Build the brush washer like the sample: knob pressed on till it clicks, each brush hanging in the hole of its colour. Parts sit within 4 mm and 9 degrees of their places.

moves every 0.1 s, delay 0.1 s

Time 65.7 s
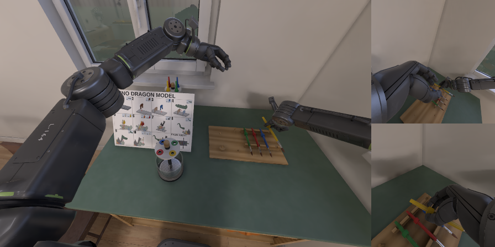C544 R597610361477585547597514522014t512524605i520550606m505551605r491535551l482534546e614548268 L533545366560556443431500428019t513476604i520445605m505445605r492466556l482467550e446542317

R453459480512482502500 L499501498
R453460479512482502500 L502506495
R453460479513481503500 L507513491
R454460478513481503500 L512522486
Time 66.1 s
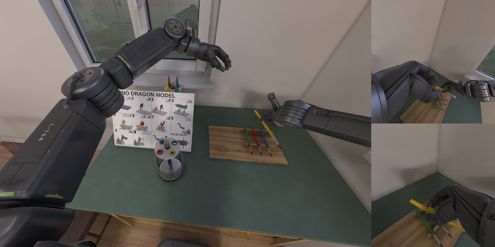C544 R583598356467579552591511541014t512524605i520550606m505551605r491535551l482534546e617546262 L533546365560556443431500428019t513476604i520445605m505445605r492466556l482467550e446542317

R454459478513482503500e506495486 L515528483
R455460478513482502500e505492487 L517531481
R457462479512483502500 L517530482
R464469482510485502500 L514526484500499500500
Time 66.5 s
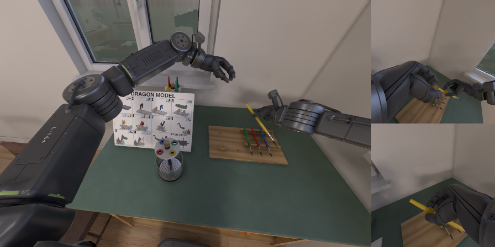C544 R565582348452568555578505562014t512524605i520550606m505551605r491535551l482534546e620543255 L539556360560556443431500428019t513476604i520445605m505445605r492466556l482467550e443548317

R473476485507489502500 L510519488
R483485491505493501500 L505511492
hold
hold
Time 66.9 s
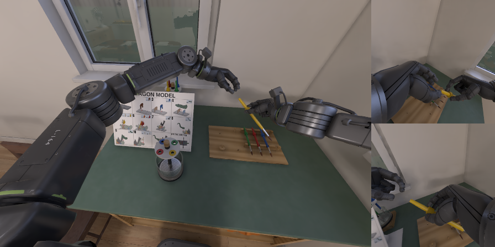C544 R556574344444563554570500572014t512524605i520550606m505551605r491535551l482534546e621542254 L543562356560556443431500427019t513476604i520445605m505445605r492466556l482467550e442550318

hold
Rt502507498
hold
L501502495e502498501
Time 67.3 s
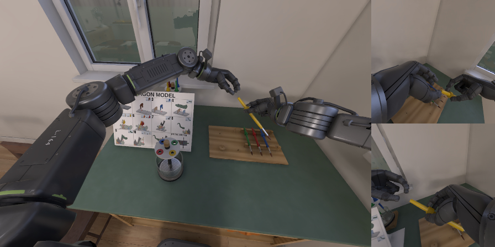C544 R556574344444562554569500572014t513524604i520550606m505551605r491535551l482534546e621542254 L543562356560556443431500427019t513476604i520445605m505445605r492466556l482467550e442550318

Rt501506499m500499500 L505508489501500500500
Rt501505499 L509513484
L512514483
Ri499497499 L510512486t500496500i500504500m500504500
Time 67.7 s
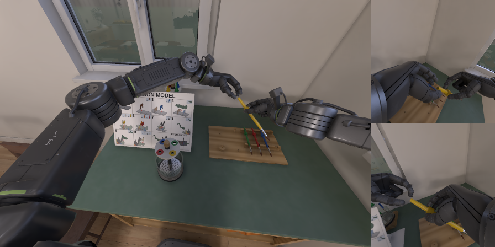C544 R556574344444562554569500572014t513524604i520550606m505552605r491535551l482534546e621543254 L545566353560556444431501427019t513476604i520445605m505445605r492466556l482467550e442551318

L506506492500499500500
Rr500500501 L502502496i500505500m500504500
Lt500497500i500505500m500504500
Lt500497500i500505500m500504500
